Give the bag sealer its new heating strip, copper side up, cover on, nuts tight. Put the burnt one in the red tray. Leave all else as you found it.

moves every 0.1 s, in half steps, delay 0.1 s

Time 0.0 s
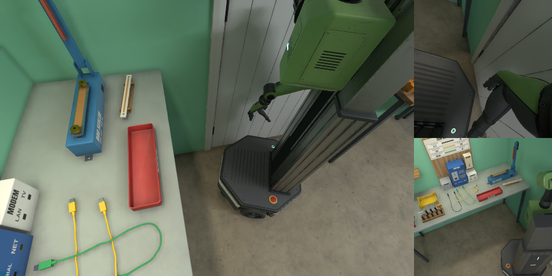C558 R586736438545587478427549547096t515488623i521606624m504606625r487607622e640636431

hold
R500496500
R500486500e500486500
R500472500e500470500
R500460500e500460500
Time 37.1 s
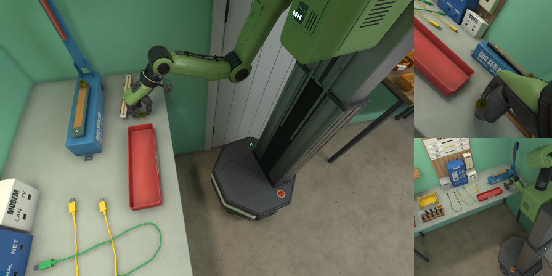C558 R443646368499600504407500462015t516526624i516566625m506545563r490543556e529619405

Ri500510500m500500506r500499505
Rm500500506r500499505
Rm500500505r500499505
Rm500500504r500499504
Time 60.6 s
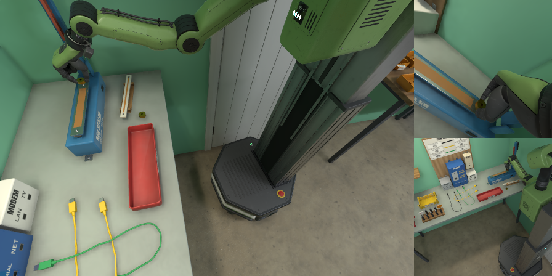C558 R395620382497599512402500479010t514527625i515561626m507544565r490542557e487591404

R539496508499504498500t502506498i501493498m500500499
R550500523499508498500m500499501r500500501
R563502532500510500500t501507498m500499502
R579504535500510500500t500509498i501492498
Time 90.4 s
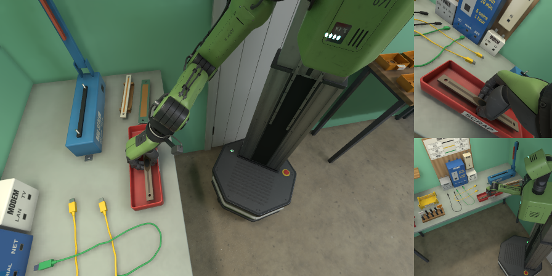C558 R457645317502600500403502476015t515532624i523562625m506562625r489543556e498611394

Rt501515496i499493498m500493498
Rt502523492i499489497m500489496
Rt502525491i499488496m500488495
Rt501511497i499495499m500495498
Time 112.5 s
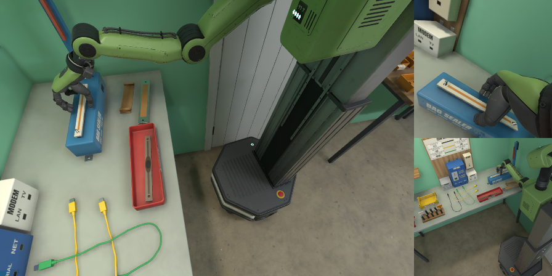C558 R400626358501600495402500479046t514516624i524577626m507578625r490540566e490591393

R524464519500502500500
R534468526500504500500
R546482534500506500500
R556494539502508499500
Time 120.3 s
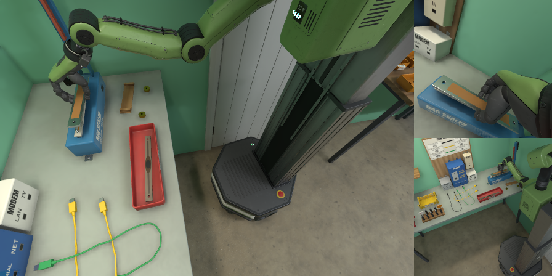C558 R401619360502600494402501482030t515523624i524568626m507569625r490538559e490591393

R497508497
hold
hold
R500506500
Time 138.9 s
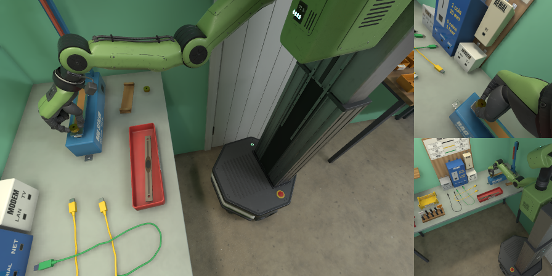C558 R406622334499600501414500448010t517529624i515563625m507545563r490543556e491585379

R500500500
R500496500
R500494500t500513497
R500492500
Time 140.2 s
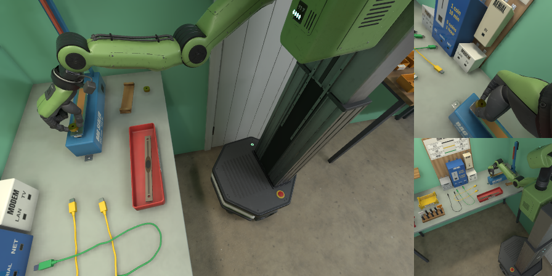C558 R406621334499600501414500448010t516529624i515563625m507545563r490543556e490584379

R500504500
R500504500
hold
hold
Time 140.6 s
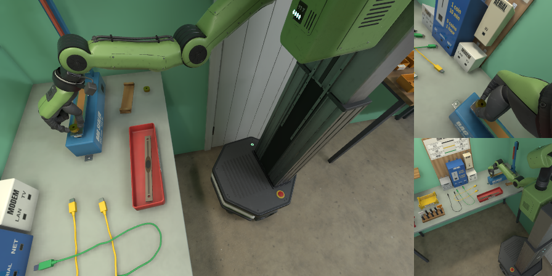C558 R406622334499600501414500448010t516529624i515563625m507545563r490543556e490584379

hold
R501502502t500507498i501493498
R501504504t500499500i500499500
Rt500498500i500501500
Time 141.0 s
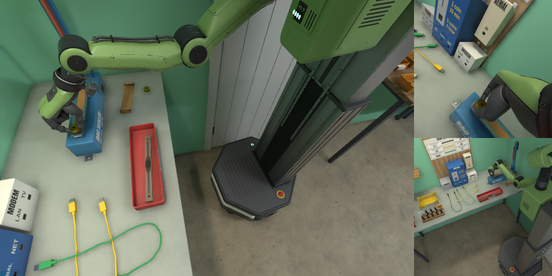C558 R406622334499600501414500448010t516529624i515564625m507545563r490543556e491585379

R503502503500500500500t500497500i500502500
R504502505t500496500i500503500
R505502503t500493500i500508500m500500502r500499502
R505500503t499488500i500514499m500499506r500498506
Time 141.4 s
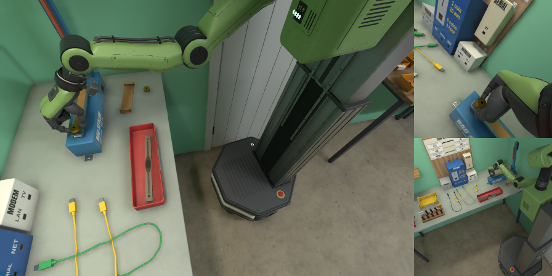C558 R406623335499600501414500448016t516525624i515568626m507545563r490543556e491585380

R505500503i500513499m500498508r500497507
R505500503i500506500m500499507r500498506
R507500505m500500505r500500505
R510498505r500500503
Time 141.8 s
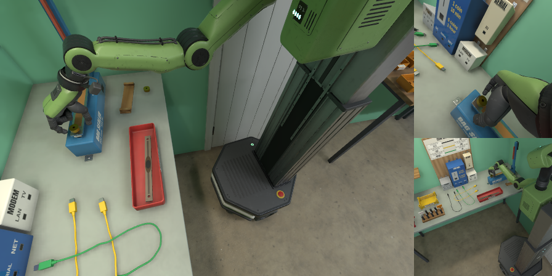C558 R407623336499600501414500448032t515515624i515581625m507543572r490540563e492587380

R511500506i500499500
R506500513m500500501
R503500519503500500500
R504500523503500500500i500497500
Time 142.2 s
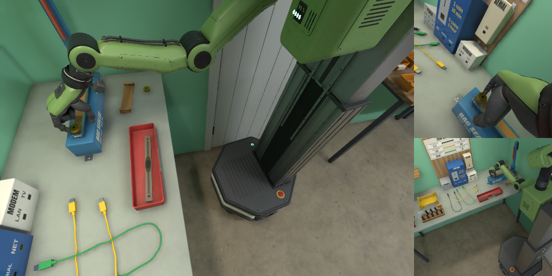C558 R409623338499600502414500449034t515514624i515582625m507544574r490540566e494590381

R508500522501500502500
R514500519501500502500i500494500
R519500515i501492500
R522500507i501491500
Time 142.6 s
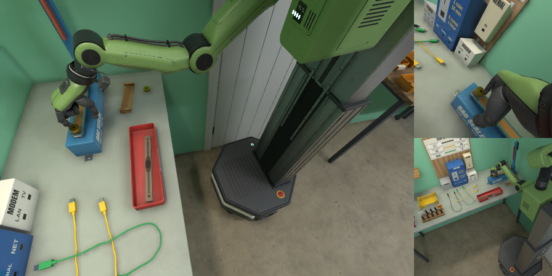C558 R411623342498600503414499449035t515514624i514584625m507544574r490540566e495593383

R524500497499500498500i502491500
R523502490497500497500
R520502483497500497500
R514502477497498497500
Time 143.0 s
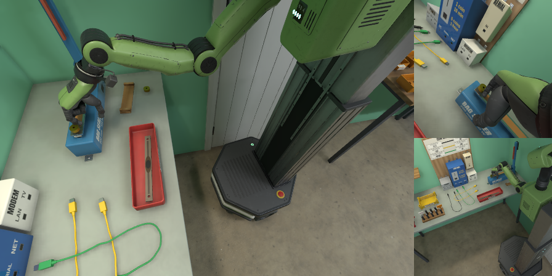C558 R415623342498600502414500449030t515514624i515574625m507544574r490540566e498596384

R507502475497498497500i501502500
R500500476496500498500i501503500
R493500480i500505500
R485500483i500506500
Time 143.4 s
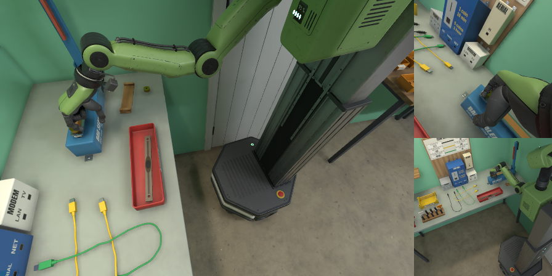C558 R416623337500600499414500449030t515514624i516575625m507544574r490540566e499596382

R481498487i499505500
R479500494i498507500
R477500501501500502500i498507500
R477500510504500502500i498507500
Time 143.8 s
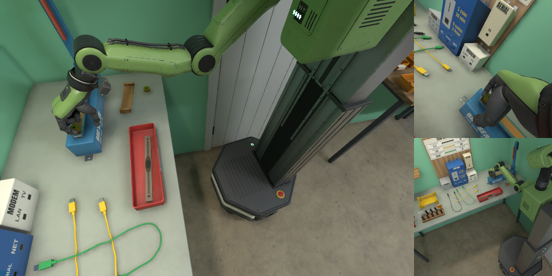C558 R413623334500600499414500449031t515514624i516577625m507544574r490540566e496592380

R480500517
R486500523503502503500
R493500522503500503500i499499501
R502500520504500502500i500498501
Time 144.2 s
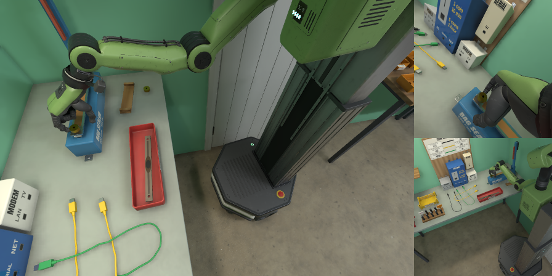C558 R409623338499600502414500449035t515514624i514584625m507544574r490540566e494590381

R507500520i500496501
R513500518i501496500
R518500514i501494500
R521500506i502493500
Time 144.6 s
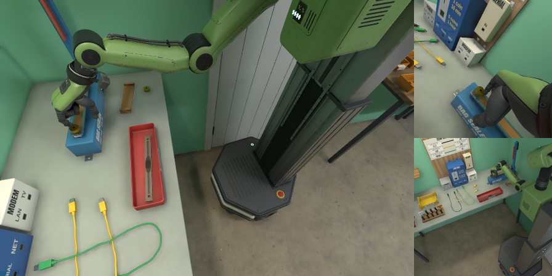C558 R411623342498600503414500449035t515514624i513584626m507544574r490540566e495593383

R524500497i502494500
R524500487497498497500
R520500480i502496499
R513502475496498498500i502499500
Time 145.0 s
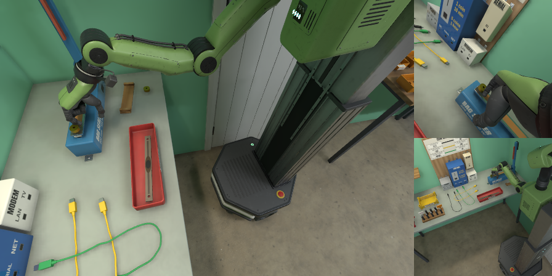C558 R415623342499600502414500449031t515514624i514576625m507544574r490540566e498596384

R509502474496500498500i501502500
R502502475497500497500i501504500
R493502477497500497500i500506500
R486500481i500507501
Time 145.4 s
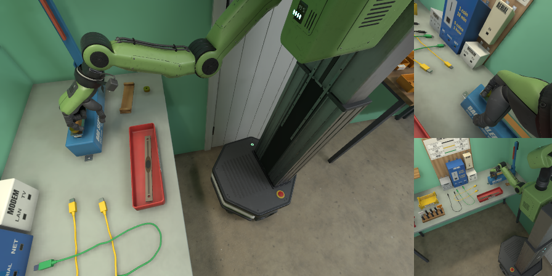C558 R416623337500600499414500449030t515514624i516574625m507544574r490540566e499596382

R481498487i499507501
R479500494501500502500i499508501
R477500501i498507500
R478500508503500503500
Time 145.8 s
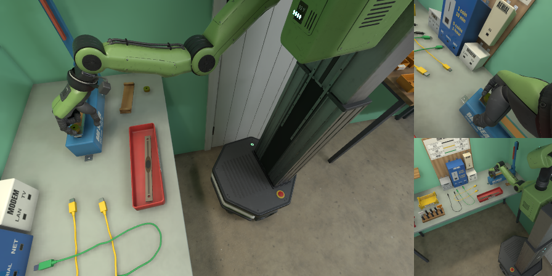C558 R413623334500600499414500448032t515514624i516579626m507544574r490540566e496592380

R479500516503500503500
R486500520504500502500
R494500521504500502500i499498500
R502500520i500497500
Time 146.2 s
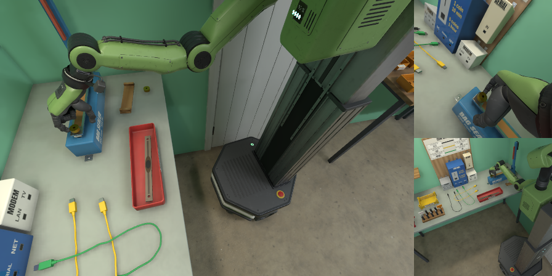C558 R409623338499600502414500448035t515514624i515584625m507544574r490540566e494590381

R509500519501500502500i500496500
R513500518i501495500
R518500514i501494500
R521500506i501494500
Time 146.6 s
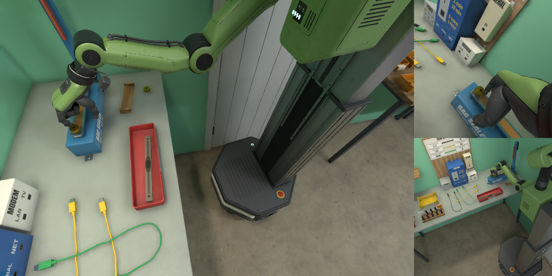C558 R411623342498600503414500449035t515514624i514583625m507544574r490540566e495593383

R524500497499500498500i502493500
R525500489497500497500i502493500
R521500482497498497500
R513502475497498497500i502499500
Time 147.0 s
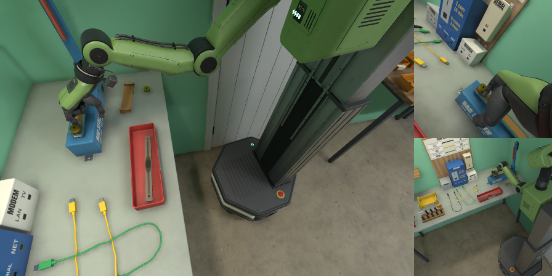C558 R415623342499600502414500449031t515514624i514576625m507544574r490540566e498596384

R507502472496500498500
R500502473496500498500i501503500
R493502477i501505501
R487500482i500506501
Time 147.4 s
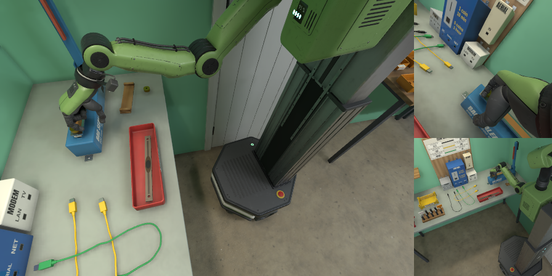C558 R416623337500600499414500449030t515514624i516574625m507544574r490540566e499596382

R481498487i499507501
R479500494i499508500
R477500501501500502500i498508500
R478500508504500502500
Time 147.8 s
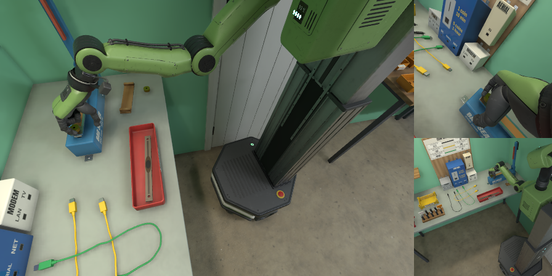C558 R413623335500600499414500448032t515514624i517578626m507544574r490540566e496592380

R481500514i498504500
R486498512
Ri499499499
Ri499497499
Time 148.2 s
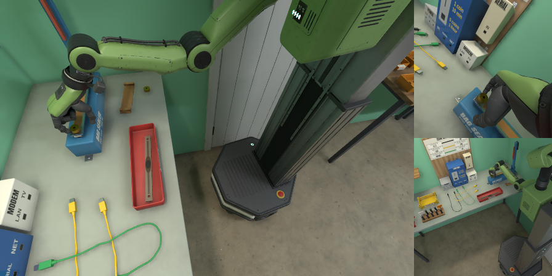C558 R409623337499600501414500449035t515514624i515584626m507544574r490540566e494590381

Ri500496500
R501500502
R499500508501500502500i501495500
R499500517
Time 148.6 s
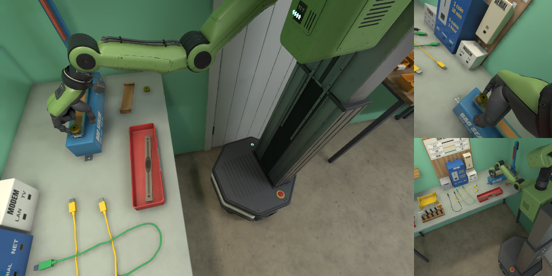C558 R409623337499600501414500449034t515514624i514583625m507544574r490540566e494590381

R503500521503500503500i501494500
R508500522i501494500
R513500518i501493500
R519502513502500499500i501492500
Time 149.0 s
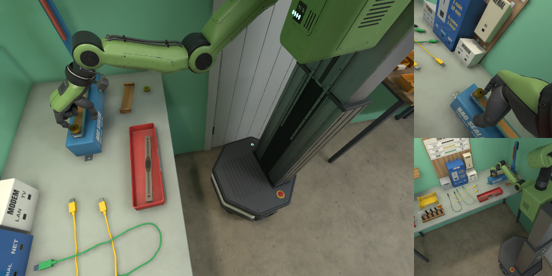C558 R410623341497600503414499449034t515514624i514583625m507544574r490540566e495592383

R524502506i501491500
R526500499499500498500
R525500489497498497500i502494500
R520500483497498497500
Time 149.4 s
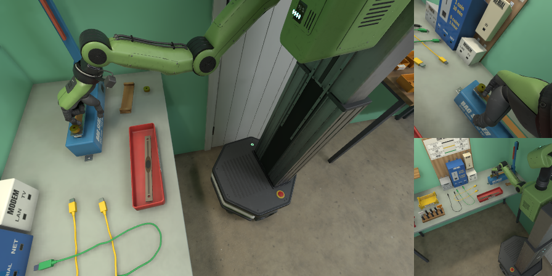C558 R414623343498600502414500449030t515514624i514575625m507544574r490540566e498595384

R513502478496498498500i501501500
R506500479496500498500i499504500
R499500477i499507500
R492500478499500498500i499507500
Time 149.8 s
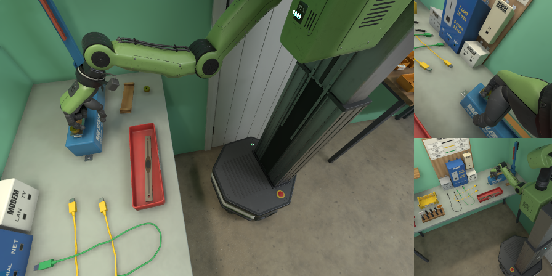C558 R416623338500600500414500449029t515514624i516573625m507544574r490540566e499596382

R487500482499500498500i499508500
R481500487i499509501
R476500494501500502500i499510501
R476500503i499509500
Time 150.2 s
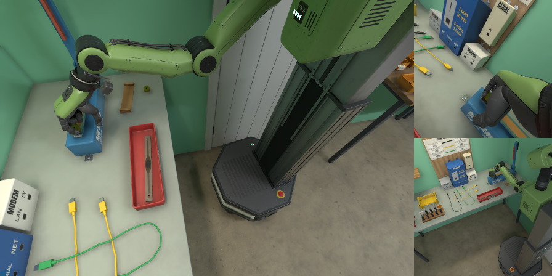C558 R414623335501600499414500448031t515514624i515577625m507544574r490540566e497593380

R477500510503500503500
R480500517
R487498519504500502500i500497500
R494500521504500502500i500495500
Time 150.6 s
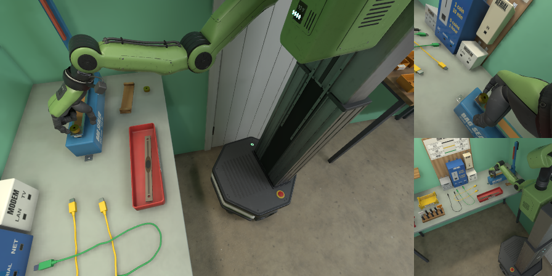C558 R410623337499600501414500448035t515514624i515585625m507544574r490540566e494590381

R502500520i500495500
R507500520501500502500i500495500
R513500518i501493500
R520500514i501492500
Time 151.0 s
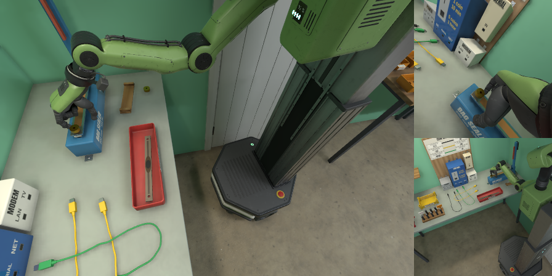C558 R410623341498600503414500449035t515514624i514584625m507544574r490540566e495592383

R524502506i502491500
R524500497499500498500
R522500489497500497500
R520500480497498497500
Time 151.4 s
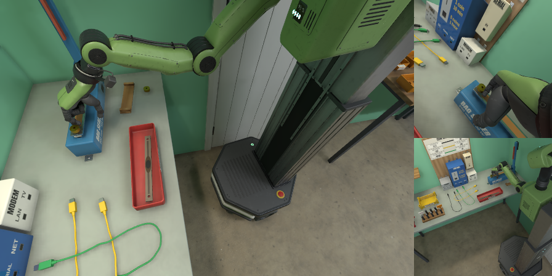C558 R414623343498600502414500449031t515514624i515576625m507544574r490540566e498595384

R514502477497498497500i501500501
R509502476497500497500i501503501
R502502475497500497500i501505501
R493502477i500506500
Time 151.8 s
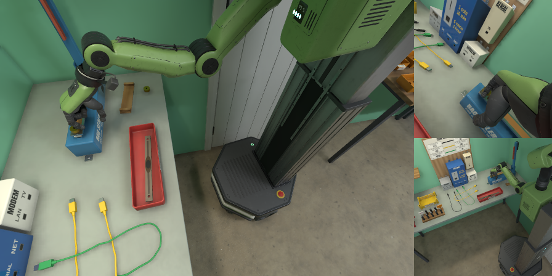C558 R416623338500600500414500449030t515514624i516574626m507544574r490540566e499596382

R487500482i500506500
R481500487498500501500i499507500
R479500494i499508500
R477500501501500502500i498508500
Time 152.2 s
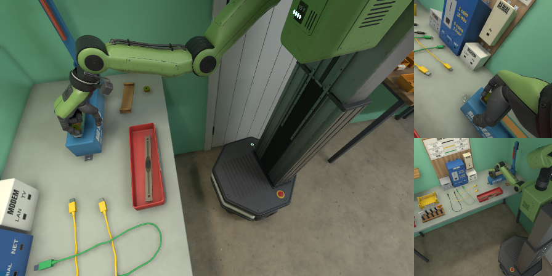C558 R414623335500600499414500448031t515514624i516576625m507544574r490540566e497593380

R477500510504500502500i498507500
R479500516
R487500519503502503500i499500500
R494500521503500503500
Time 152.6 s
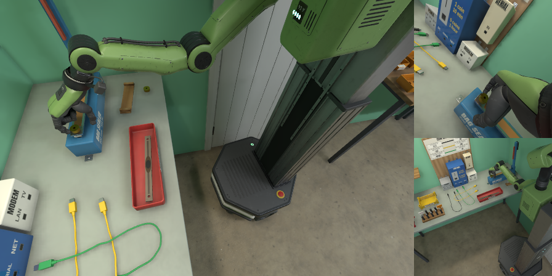C558 R409623337499600501414500449035t515514624i515584625m507544574r490540566e494590381

R502500520i500496500
R507500520503500500500i500496500
R513500518i500494500
R519500513i501493500
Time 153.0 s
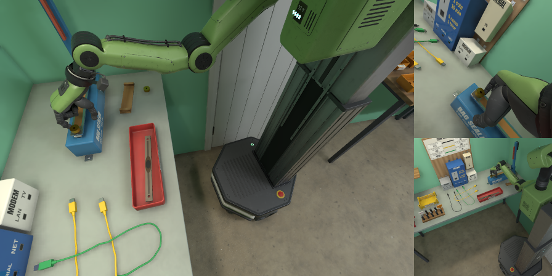C558 R410623341498600503414500449034t515514624i514583625m507544574r490540566e495592383

R521500506i502494500
R523500499499500498500i502493500
R523500490i502494500
R521500482496498498500i502496500
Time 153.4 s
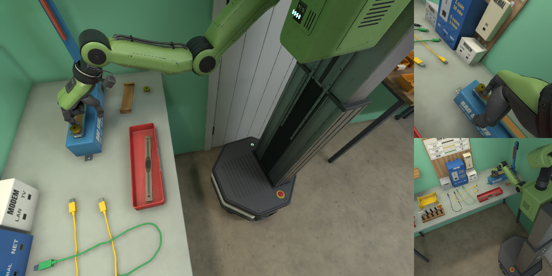C558 R414623343498600503414500449032t515514624i514578625m507544574r490540566e498595384

R516502476496498498500i502499500
R507502472497500497500i502501500
R500502473497500497500i501503500
R492500478i500505500
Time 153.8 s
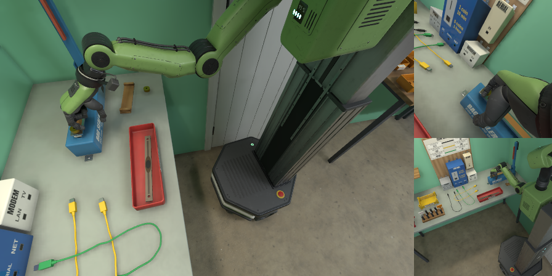C558 R416623338500600500414500449030t515514624i516574625m507544574r490540566e499596382

R487500485499500498500
R482498489i499508501
R479500494501500502500
R476500500i498507500
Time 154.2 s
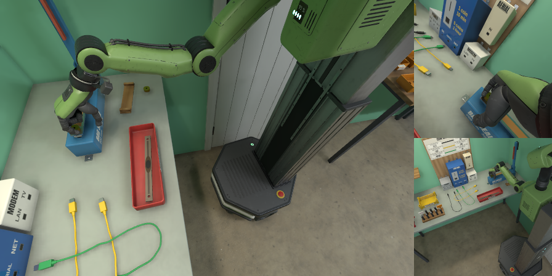C558 R414623335501600499414500448031t515514624i517577625m507544574r490540566e497593380

R478500508503500503500i498505500
R480500517
R486500520504502502500
R494500521504500502500i499498500
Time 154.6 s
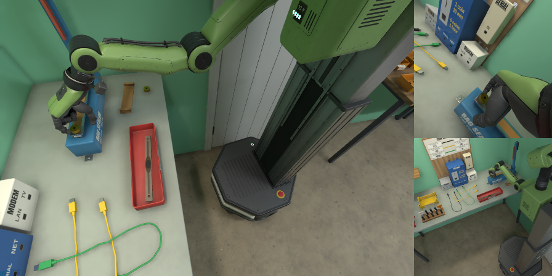C558 R409624337499600501414500449035t515514624i515584626m507544574r490540566e494590381

R502500520i500497500
R507500520501500502500i500496500
R513500518501500502500
R519500513i501494500
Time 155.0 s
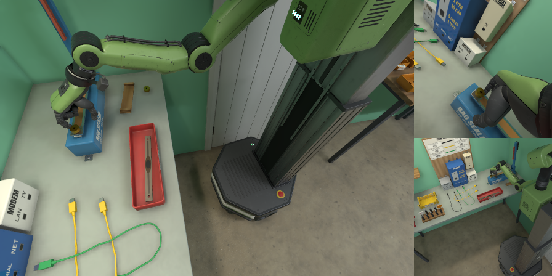C558 R410624341498600503414500449034t515514624i514583625m507544574r490540566e495592383

R522500504i501494500
R523500499499500498500i502493500
R523500490497500497500
R520500480497498497500i502496500
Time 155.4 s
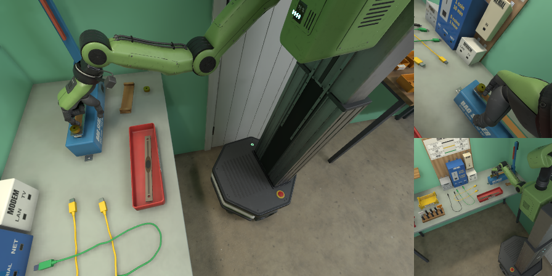C558 R414623343498600502414500449032t515514624i514578625m507544574r490540566e498596384

R514500474497498497500i502499500
R509502474496500498500
R500502473496500498500i501504500
R493502477i501505500
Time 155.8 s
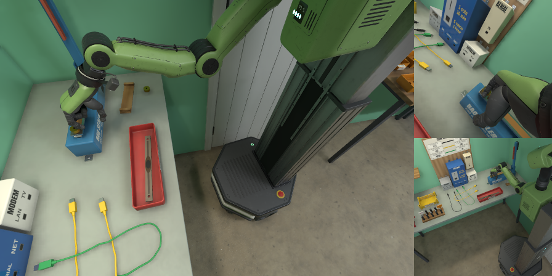C558 R416623339500600500414499449029t515514624i516573625m507544574r490540566e499596382

R486500481499500498500i500507500
R482500486i500507500
R479498494501500502500i499508501
R477498501i498508501
